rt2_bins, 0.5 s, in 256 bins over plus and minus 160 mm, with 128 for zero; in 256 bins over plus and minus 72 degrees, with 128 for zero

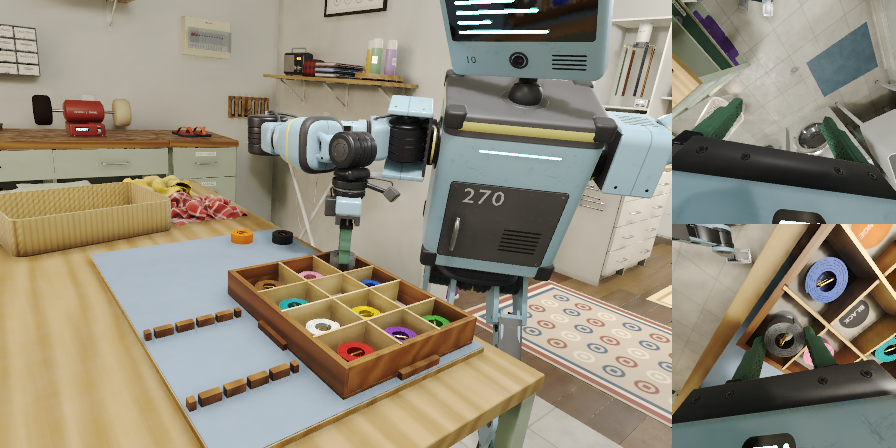R 339 -343 959, 0 0 -100, 99 16 0, 53. L 418 345 1223, 0 0 -100, 0 100 0, 110. Base. Camera 1200 -236 1278, -95 -14 -29, -17 98 8

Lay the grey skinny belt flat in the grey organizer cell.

0 128 128 103 128 128 128 154 128 128 128 128 128 128 0 128 128 128
